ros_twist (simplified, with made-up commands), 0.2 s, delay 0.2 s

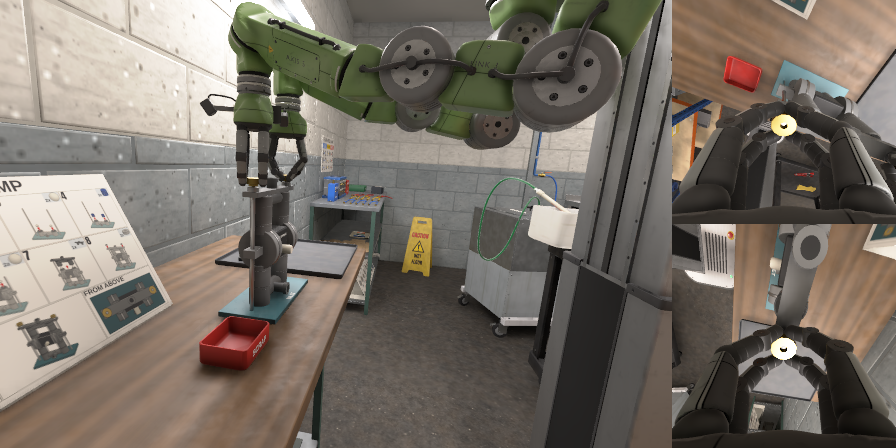R 575 -152 277, -1 0 -100, 98 22 -1, 2, tips 19 -8 146, 18 9 146, -18 7 146, -18 -10 145. L 582 39 277, 0 0 -100, 33 -94 0, 0, tips 19 8 145, 18 -7 145, -18 -10 145, -18 10 145. Base. Camera 334 648 318, 14 -97 -18, -99 -15 6

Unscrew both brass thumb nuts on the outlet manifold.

right_twist: {linear: {x: 0.003, y: 0.002, z: 0.000}, angular: {x: 0.01, y: 0.01, z: 2.09}}
right_gripper: {position: 0.000}
right_thumb: {thumb_x: 0.000, thumb_y: 0.000, thumb_z: 0.000}
right_index: {index_x: 0.000, index_y: 0.000, index_z: 0.000}
right_middle: {middle_x: 0.000, middle_y: 0.000, middle_z: 0.000}
right_ring: {ring_x: 0.000, ring_y: 0.000, ring_z: 0.000}
left_twist: {linear: {x: 0.000, y: 0.000, z: 0.000}, angular: {x: 0.00, y: 0.01, z: 1.95}}
left_gripper: {position: 0.000}
left_thumb: {thumb_x: 0.000, thumb_y: 0.000, thumb_z: 0.000}
left_index: {index_x: 0.000, index_y: 0.005, index_z: -0.006}
left_middle: {middle_x: 0.000, middle_y: 0.000, middle_z: 0.000}
left_ring: {ring_x: 0.000, ring_y: 0.000, ring_z: 0.000}
cmd_vel: {linear: {x: 0.000, y: 0.000}, angular: {z: 0.00}}
